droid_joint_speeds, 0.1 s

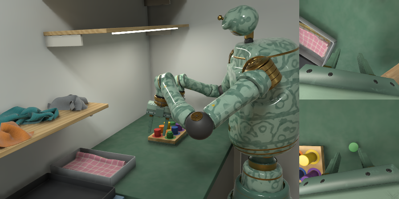R joints 15 45 -8 122 86 -125 78, 430 -349 65, 26 -2 -96, -12 -99 -1, 51. L joints 65 36 -56 117 110 -136 26, 470 164 151, 21 0 -98, -98 0 -21, 51. Torso joints 311. Base. Camera 331 1336 579, 13 -96 -24, -99 -12 -5

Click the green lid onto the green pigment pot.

[-0.16, 0.03, 0.17, -0.05, -0.07, 0.16, -0.24, 0.54, 0.00, 0.00, 0.00, 0.01, 0.00, 0.00, 0.01, 0.54, 0.000, 0.000, 0.000, 0.00]
